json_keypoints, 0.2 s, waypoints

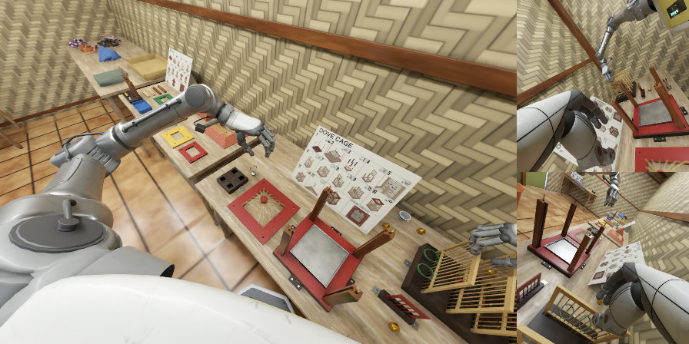R 431 -512 246, 0 0 -100, 49 87 0, 23, tips 15 31 134, 25 70 135, 6 70 135, -11 71 131. L 533 153 328, 1 -34 -94, -2 94 -34, 44, tips 14 -20 134, 25 -81 136, 6 -81 135, -11 -82 131. Base. Camera 128 23 734, 61 20 -77, 31 -95 0
{"right": {"points": [431.1, -512.3, 365.7, 420.3, -530.6, 245.7, 441.5, -492.9, 245.8], "thumb": [15.3, 30.9, 133.9], "index": [25.0, 70.4, 135.2], "middle": [6.3, 70.3, 135.1], "ring": [-11.0, 71.4, 130.9]}, "left": {"points": [531.8, 193.9, 441.1, 532.2, 182.7, 317.4, 533.7, 122.5, 339.5], "thumb": [13.6, -20.5, 133.9], "index": [24.9, -80.5, 135.5], "middle": [6.4, -81.1, 135.4], "ring": [-11.1, -81.7, 131.2]}, "base": [0.0, 0.0, 0.000]}

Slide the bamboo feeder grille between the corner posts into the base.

{"right": {"points": [430.4, -512.4, 348.9, 419.8, -530.6, 228.8, 440.8, -493.2, 228.9], "thumb": [15.1, 30.7, 133.9], "middle": [6.3, 70.4, 135.1], "ring": [-11.0, 71.5, 130.8]}, "left": {"points": [531.8, 193.8, 441.1, 532.2, 182.8, 317.3, 533.6, 122.1, 339.6], "thumb": [13.8, -21.0, 134.0], "index": [25.0, -80.4, 135.5], "middle": [6.4, -81.2, 135.5], "ring": [-11.1, -82.4, 131.1]}, "base": [0.1, -0.1, 0.000]}
